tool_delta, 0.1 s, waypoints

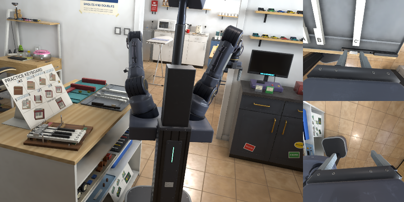R 561 437 1686, 0 100 0, 100 0 6, 110. L -76 640 1900, 0 100 -2, 27 2 96, 38. Base. Camera 1544, 3 35 93, 100 -8 0

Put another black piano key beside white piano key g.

R500499500500500500500 L500500514500501501500 B499500500
